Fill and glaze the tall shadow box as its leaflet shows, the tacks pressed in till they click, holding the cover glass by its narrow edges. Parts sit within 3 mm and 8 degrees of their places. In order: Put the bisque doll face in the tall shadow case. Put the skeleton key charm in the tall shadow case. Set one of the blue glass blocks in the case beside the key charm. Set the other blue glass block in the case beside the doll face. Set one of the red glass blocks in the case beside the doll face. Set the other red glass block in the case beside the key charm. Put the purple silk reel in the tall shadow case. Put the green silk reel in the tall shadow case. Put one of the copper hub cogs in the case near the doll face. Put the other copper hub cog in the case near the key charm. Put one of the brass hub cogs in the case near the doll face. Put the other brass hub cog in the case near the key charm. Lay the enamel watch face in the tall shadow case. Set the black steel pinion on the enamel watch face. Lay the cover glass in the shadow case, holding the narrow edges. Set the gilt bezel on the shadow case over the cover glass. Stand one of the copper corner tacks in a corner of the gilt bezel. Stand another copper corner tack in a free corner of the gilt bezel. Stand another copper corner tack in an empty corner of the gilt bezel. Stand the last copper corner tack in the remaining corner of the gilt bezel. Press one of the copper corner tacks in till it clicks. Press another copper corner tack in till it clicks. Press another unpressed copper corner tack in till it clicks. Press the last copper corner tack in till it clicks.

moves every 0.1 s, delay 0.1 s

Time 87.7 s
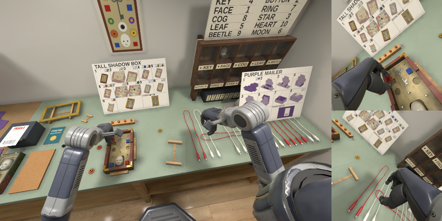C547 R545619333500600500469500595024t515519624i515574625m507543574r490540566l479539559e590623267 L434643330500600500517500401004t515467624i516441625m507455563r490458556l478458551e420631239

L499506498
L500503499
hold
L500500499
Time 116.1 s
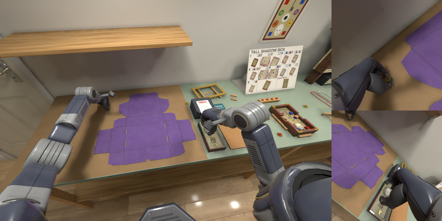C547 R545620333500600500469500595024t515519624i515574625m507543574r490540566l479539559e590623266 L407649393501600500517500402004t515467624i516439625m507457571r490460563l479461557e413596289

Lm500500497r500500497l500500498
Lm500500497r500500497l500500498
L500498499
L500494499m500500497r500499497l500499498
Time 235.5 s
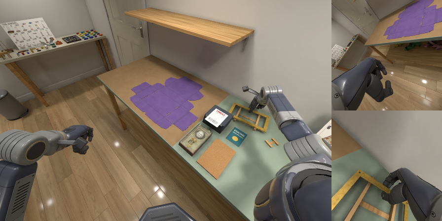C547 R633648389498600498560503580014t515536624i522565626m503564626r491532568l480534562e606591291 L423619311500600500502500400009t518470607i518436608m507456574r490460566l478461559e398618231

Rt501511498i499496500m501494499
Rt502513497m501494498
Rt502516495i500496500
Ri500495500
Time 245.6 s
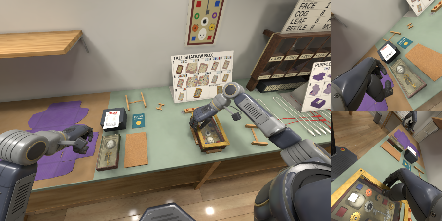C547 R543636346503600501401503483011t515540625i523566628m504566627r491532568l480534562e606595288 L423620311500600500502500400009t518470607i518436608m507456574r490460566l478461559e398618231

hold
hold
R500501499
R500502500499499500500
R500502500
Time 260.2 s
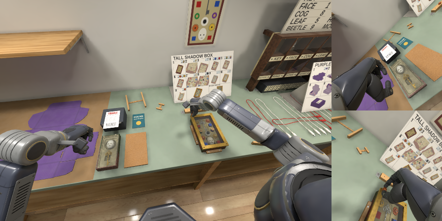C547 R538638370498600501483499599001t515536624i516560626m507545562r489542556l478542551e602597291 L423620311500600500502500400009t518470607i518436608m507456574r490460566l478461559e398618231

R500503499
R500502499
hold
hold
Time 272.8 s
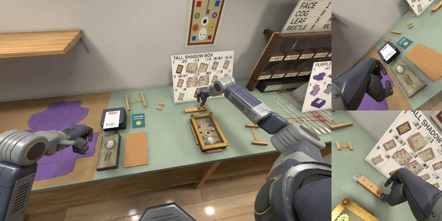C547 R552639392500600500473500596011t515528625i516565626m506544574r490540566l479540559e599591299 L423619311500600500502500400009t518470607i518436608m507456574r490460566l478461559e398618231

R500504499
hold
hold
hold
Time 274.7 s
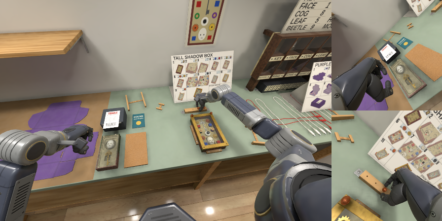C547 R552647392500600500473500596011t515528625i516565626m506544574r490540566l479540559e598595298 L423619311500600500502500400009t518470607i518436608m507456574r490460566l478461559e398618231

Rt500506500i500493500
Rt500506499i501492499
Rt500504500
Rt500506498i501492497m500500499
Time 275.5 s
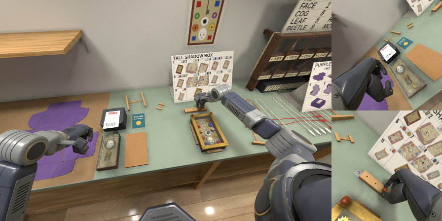C547 R552647392500600500473500596003t515534624i516560626m506544572r490540563l479540557e598595298 L423619311500600500502500400009t518470607i518436608m507456574r490460566l478461559e398618231

R500495498m500500497r500500497l501501498
R500488499m500500497r500500497l501501498
R500480499
R500473499m500500497r500500497l500500498e504486505
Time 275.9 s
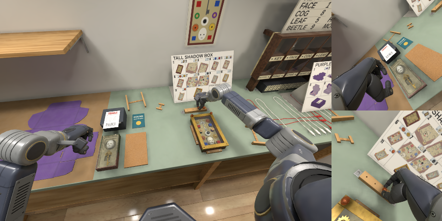C547 R552642392500600500473500596001t515536624i516559626m506544568r490540560l479541555e598593298 L423619311500600500502500400009t518470607i518436608m507456574r490460566l478461559e398618231

R500469498e505483505
R499469492500498500500m500500497r500501497l500500498
R498473482500496500500
R497484466500494500500m500500497l500501498
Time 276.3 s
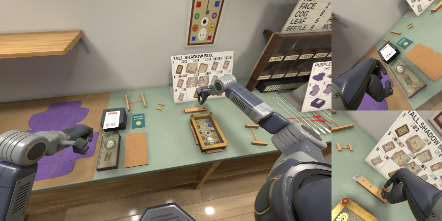C547 R552631390500600500471500596001t515536624i516559626m506544566r490540558l479541553e602588297 L423620311500600500502500400009t518470607i518436608m507456574r490460566l478461559e398618231

R496494452500491500500e519507472
R495499447499489500500m500501498r499501499e519508468
R495500446499489500500e516510466
R494500446499489500500e514509465
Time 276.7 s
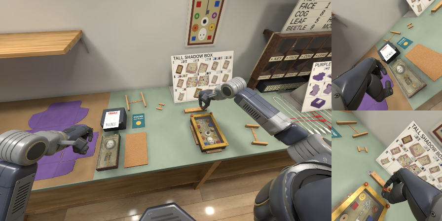C547 R550628369500600500458500591001t515536624i516559626m507545563r490541556l478541551e611592283 L423620311500600500502500400009t518470607i518436608m507456574r490460566l478461559e398618231

R494500446500489501500r500502499e512507464
R495500446500489501500e510507463
R495500446499489500500e508506463
R494500448499490500500e506504464
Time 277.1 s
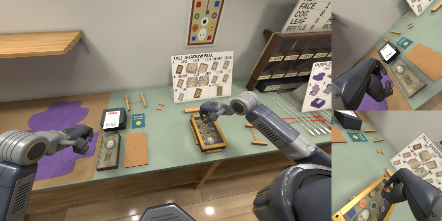C547 R548628346500600501443499582002t515536624i516559626m507545563r490543556l478541551e616595266 L423620312500600500502500400009t518470607i518436608m507456574r490460566l478461559e398618231

R494500451499490500500
R495501458499491500500
R497503466499493500500
R498510479499496500500
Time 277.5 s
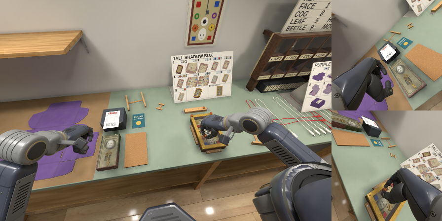C547 R546629324500600500432500573002t515536624i516559626m507545563r490543556l478541551e617597252 L423620312500600500502500400009t518470607i518436608m507456574r490460566l478461559e398618232

R499515491500498501500
R499513497
R500508499
R500504499
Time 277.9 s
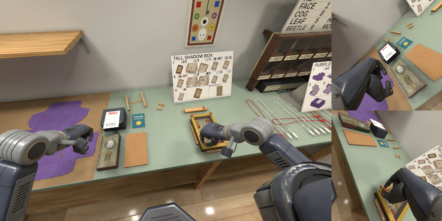C547 R546634322500600500431499572002t515536624i516559626m507545563r490543556l478541551e615599247 L423620312500600500502500400009t518470607i518436608m507456574r490460566l478461559e398618232

R500502499
hold
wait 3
Rt502513495
hold
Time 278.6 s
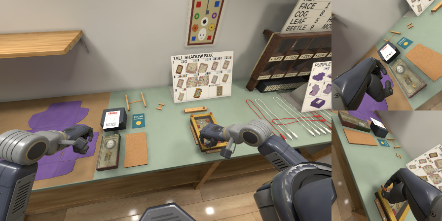C547 R546635322500600500431500572002t515536624i516559626m507545563r490543556l478541551e615599247 L423620312500600500502500400009t518470607i518436608m507456574r490460566l478461559e398618232

hold
R501501499
R501503499499500500500
R500504499
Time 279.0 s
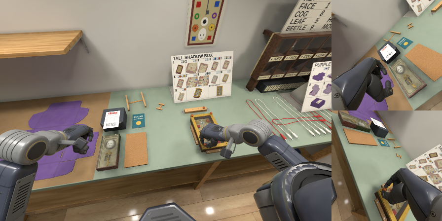C547 R546636322500600500431500572002t515535624i516559626m507545563r490543556l478541551e615599247 L423620312500600500502500400009t518470607i518436608m507456574r490460566l478461559e398618232

R500505499
R500506499500500501500
R500505499
R500503499
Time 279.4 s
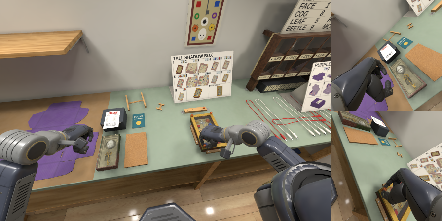C547 R546638322499600499431500572002t515535624i516559626m507545563r490543556l478541551e614600246 L423620312500600500502500400009t518470607i518436608m507456574r490460566l478461559e398618232

R500502499
R500501499
hold
R500500499
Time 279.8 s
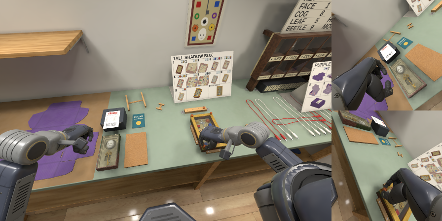C547 R546639322499600499431500572002t515535624i516559626m507545563r490543556l478541551e614601246 L423620312500600500502500400009t518470607i518436608m507456574r490460566l478461559e398618232

hold
Rt502510497i502489496
Rt501504499i501496499
Rt500499500i500501500
Rt499498500i499502500
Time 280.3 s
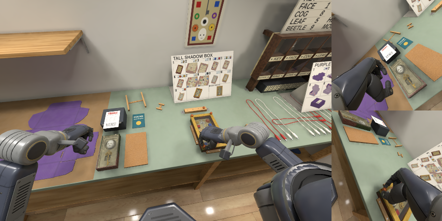C547 R546639322499600499431500572004t516534624i516560626m507545563r490543556l478541551e614601245 L423620312500600500502500400009t518470607i518436608m507456574r490460566l478461559e398618232

Rt499497500i499503500
Rt500496500i499503500
Rt500497500
Rt500499500i500503499m500500503r500499502l500498502
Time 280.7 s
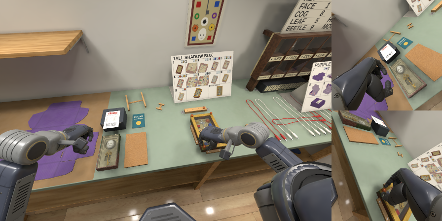C547 R546639322499600499431500572009t515530624i515563626m507545563r490543556l478541551e614601246 L423620312500600500502500400009t518470607i518436608m507456574r490460566l478461559e398618232

Ri500501499m500498507r500498506l500498505
Rm500497506r500498505l500499504
Rm500499506r500499507l500500503
Rt500499500m500501504r500499505l501500502
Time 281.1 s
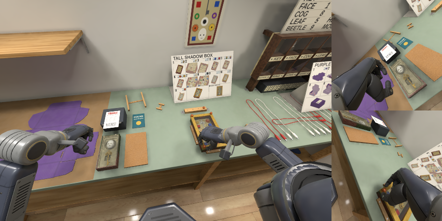C547 R546639322499600499431500572008t515530624i515564625m507543570r490541563l478540555e614601246 L423620312500600500502500400009t518470607i518436608m507456574r490460566l478461559e398618232

Rm500501504r500499504
Rr500500502l500500502
Rr500500501l500500502
R500498499t500499500i500501500m499500501
R500490499
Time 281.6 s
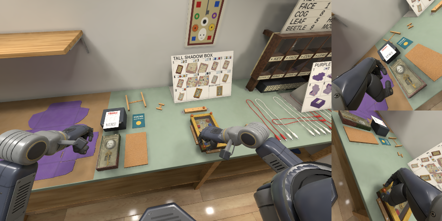C547 R546639322499600499431500572010t515529624i515564625m507544573r490540566l478540558e614601246 L423620312500600500502500400009t518470607i518436608m507456574r490460566l478461559e398618232

R500482501500501500500m500500501l500500501
R503481511500503500500m500500501
R505484522500504500500e506491525
R508491534500507499500e504492532
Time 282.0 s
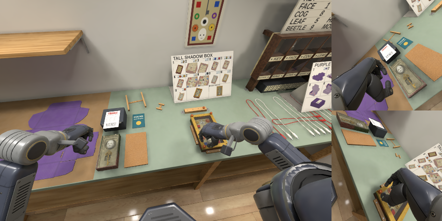C547 R547631327499600499433500575011t515529624i515565625m506544574r490540566l478539559e616597253 L423620312500600500502500400009t518470607i518436608m507456574r490460566l478461559e398618232

R510497544500509499500e499496535
R511500548500510500500e496497535
R511500549501510500500e495495534
R511500548501510499500e494494534
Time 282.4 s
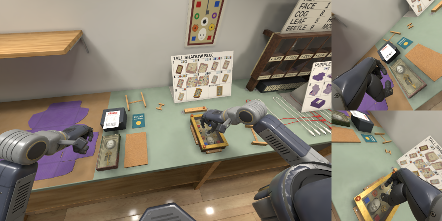C547 R551631345499600499443501582011t515529624i515565625m506544574r490540566l478540559e615595268 L423620312500600500502500400009t518470607i518436608m507456574r490460566l478461559e398618231

R511500548501510499500e492493534
R511500548501510500500e491493532
R511499548501510500500e489492533
R511500548501510499500e487491533
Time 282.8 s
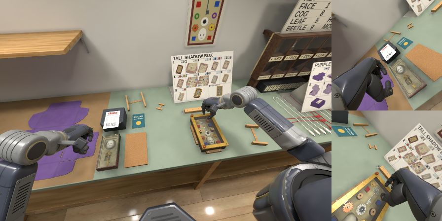C547 R556631368499600499457501590011t515529624i515565625m506544574r490540566l478540559e611592283 L423620312500600500502500400009t518470607i518436608m507456574r490460566l478461559e398618231

R511500548501509499500e484490533
R511503545501509499500e483492530
R510508539501508499500e482495526
R506516524501505499500e487502514
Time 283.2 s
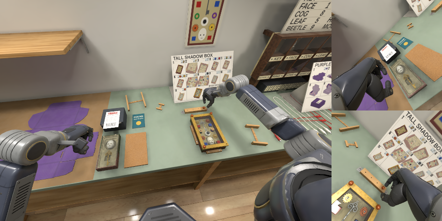C547 R560633391500600499471501596011t515529624i515565625m506544574r490540566l478540559e603588296 L423620311500600500502500400009t518470607i518436608m507456574r490460566l478461559e398618231

R503521509
R502517500501501499500
R501509498
R500505499
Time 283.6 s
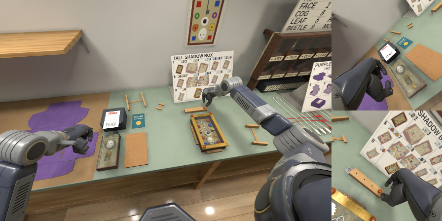C547 R561639393501600500473501596011t515529624i515565625m506544574r490540566l478540559e601591297 L423619311500600500502500400009t518470607i518436608m507456574r490460566l478461559e398618231

hold
R500501499
hold
hold
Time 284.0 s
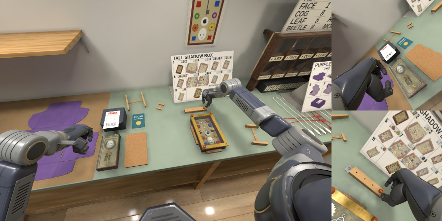C547 R561640393501600500473500596011t515529624i515565625m506544574r490540566l478540559e601591297 L423619311500600500502500400009t518470607i518436608m507456574r490460566l478461559e398618231

hold
hold
R500504499500500501500
R500510500
R500513500
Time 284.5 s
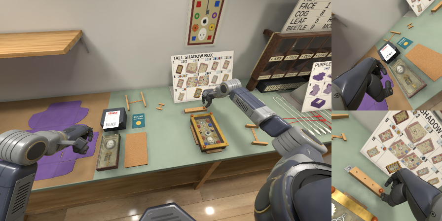C547 R561642393500600500473500596011t515529624i515565625m506544574r490540566l478540559e600593297 L423619311500600500502500400009t518470607i518436608m507456574r490460566l478461559e398618231

R499512499
R499508499
R500505499
hold
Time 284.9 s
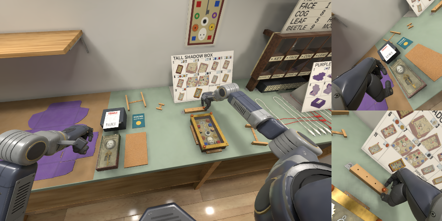C547 R561647394500600500473500596011t515529624i515565625m506544574r490540566l478540559e599595296 L423619311500600500502500400009t518470607i518436608m507456574r490460566l478461559e398618231

hold
hold
Rt500504500i500496500
hold
Rt500504500i500496500
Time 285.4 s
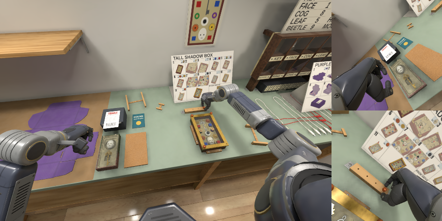C547 R561647394500600500473500596007t515531624i515563625m506544574r490540566l478540559e599595297 L423620311500600500502500400009t518470607i518436608m507456574r490460566l478461559e398618231

Rt500504500i500495500
Rt500504500i500495500
Ri500497500
Rt500501500i501496499
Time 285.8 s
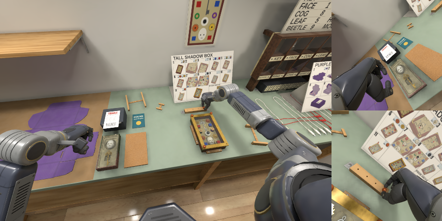C547 R561647394500600500473500596003t515534625i515561626m506544574r490540566l478540559e599595297 L423620311500600500502500400009t518470607i518436608m507456574r490460566l478461559e398618231

Rt501507498i502491497m500500498r500500499l501500499
Rt501512496i502486495m500500497r500500497l501500497
Rt501513495i502484494
R500499498t501514495i502483494m500500497r500500497
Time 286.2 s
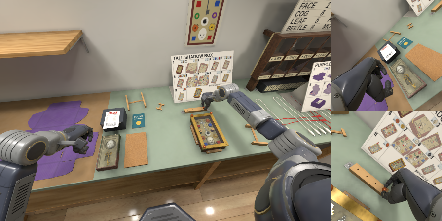C547 R561647394500600500473500596001t515536624i515560626m506544572r490540563l479540557e599595297 L423620311500600500502500400009t518470607i518436608m507456574r490460566l478461559e398618231

R500497498m500500497r500500497l500500498
R500491498t501512496i503483494m500500497l500501498
R500484498m500500497r500500497l501501498e503492502
R500478499m500500497r500500497l500501498e504488503
